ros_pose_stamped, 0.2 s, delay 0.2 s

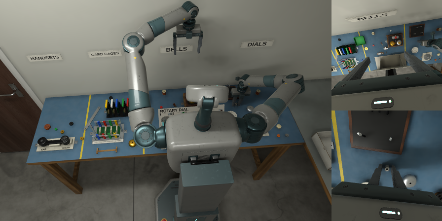R 580 -414 18, -1 0 -100, 0 -100 0, 34. L 627 -15 521, 0 0 -100, 0 -100 0, 128. Base. Camera -429 167 1421, 58 -2 -81, -7 -100 -2
right_pose: {position: {x: 0.5802, y: -0.4140, z: 0.0180}, orientation: {x: -1.000, y: 0.000, z: 0.003, w: 0.002}}
right_gripper: {position: 0.0341}
left_pose: {position: {x: 0.6271, y: -0.0155, z: 0.5207}, orientation: {x: -1.000, y: 0.000, z: 0.001, w: 0.001}}
left_gripper: {position: 0.1280}
base: {forward: 0.0000, left: 0.0000, turn_left: 0.000}

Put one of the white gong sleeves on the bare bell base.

right_pose: {position: {x: 0.5794, y: -0.4144, z: 0.0171}, orientation: {x: -1.000, y: 0.000, z: 0.000, w: 0.000}}
right_gripper: {position: 0.0001}
left_pose: {position: {x: 0.6262, y: -0.0155, z: 0.5212}, orientation: {x: -1.000, y: 0.000, z: 0.001, w: 0.001}}
base: {forward: 0.0000, left: -0.0001, turn_left: 0.000}
